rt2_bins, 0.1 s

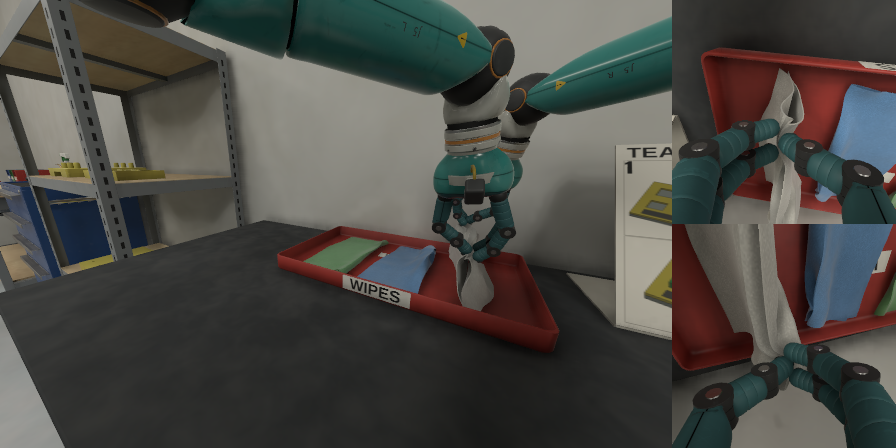R 710 -245 116, 39 7 -92, 43 86 25, 0, tips 0 -1 143, 12 8 146, -12 11 145. L 538 -166 110, 17 -21 -96, 42 90 -12, 0, tips 0 4 142, 12 -12 146, -12 -12 146. Base. Head 5 15. Camera 201 8 234, 96 8 -26, 9 -100 0

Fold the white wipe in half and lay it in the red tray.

0 130 132 132 129 124 129 255 128 128 128 128 128 128 128 128 128 129 132 132 130 128 128 255 128 128 128 128 128 128 128 128 128 128 128 128 128 128
